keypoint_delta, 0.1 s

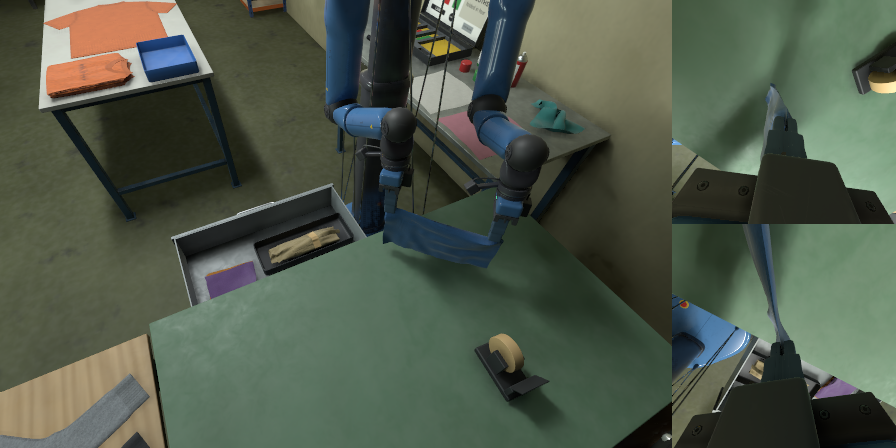R 153 678 602, 3 98 -21, -35 -18 -92, 3. L 401 677 513, 2 98 -20, -34 -18 -92, 2. Base. Camera 1007, 1 78 63, 100 -2 0

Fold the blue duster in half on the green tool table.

R488501512502501504493499498 L478501486493498497501500503 B500500500
